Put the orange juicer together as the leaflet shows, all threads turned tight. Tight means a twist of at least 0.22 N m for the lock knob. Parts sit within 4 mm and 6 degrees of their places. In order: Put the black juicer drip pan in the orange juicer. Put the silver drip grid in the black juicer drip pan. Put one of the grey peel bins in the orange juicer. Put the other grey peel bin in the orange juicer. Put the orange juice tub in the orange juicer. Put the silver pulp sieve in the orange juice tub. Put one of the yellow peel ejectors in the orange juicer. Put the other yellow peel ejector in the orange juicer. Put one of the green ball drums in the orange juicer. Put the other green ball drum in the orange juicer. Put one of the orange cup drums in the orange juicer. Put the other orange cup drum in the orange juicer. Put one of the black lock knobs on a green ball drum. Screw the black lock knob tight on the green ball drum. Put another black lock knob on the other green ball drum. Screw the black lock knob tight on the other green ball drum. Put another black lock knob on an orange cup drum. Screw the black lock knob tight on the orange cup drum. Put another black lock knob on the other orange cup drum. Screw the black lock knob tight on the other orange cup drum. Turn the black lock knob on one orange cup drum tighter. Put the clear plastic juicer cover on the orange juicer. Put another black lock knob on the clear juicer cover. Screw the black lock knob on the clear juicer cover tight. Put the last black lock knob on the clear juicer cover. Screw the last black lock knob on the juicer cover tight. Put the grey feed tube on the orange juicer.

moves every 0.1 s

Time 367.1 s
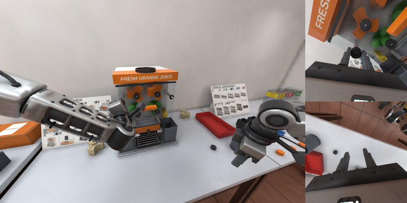C524 R578586313499599515431510428042e627550254 L465549357474500597522597506031e423507288

L501500500486500552500
L501500500486500553500
L501500500486500553500
L501500500489500541500
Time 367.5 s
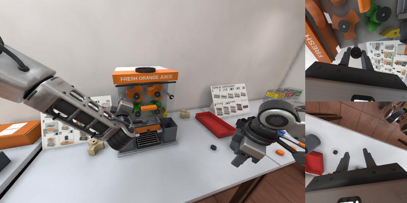C524 R578586313499599515431510428042e627550254 L464549357474500596448584486031e435495285

L501500500495500520500
hold
hold
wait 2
L501500500500500500511
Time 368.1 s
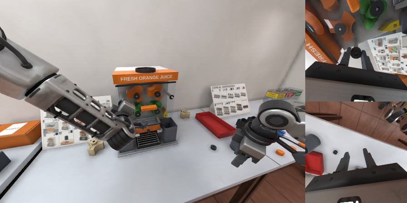C524 R578586313499599515431510428042e627550254 L464549357474500596440578483031e438493284

hold
hold
hold
L499500500503500488500
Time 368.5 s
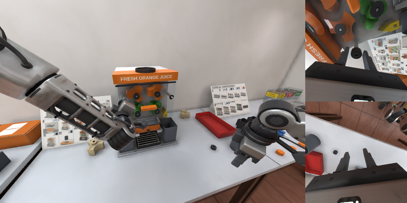C524 R578586313499599515431510428042e627550254 L465549357474500596440578483042e438493284

L500500500509500468500
L499500500513500454500
L499500501514500449500
L500500500514500448500
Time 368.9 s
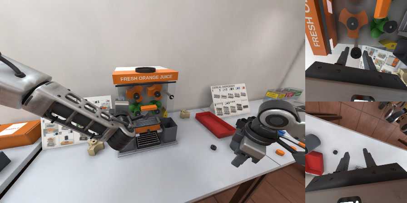C524 R578586313499599515431510428042e627550254 L465549357474500596495600498042e428501287

L500500500514500449500
L500500500514500449500
L500500500514500449500
L500500500514500449500e484530503
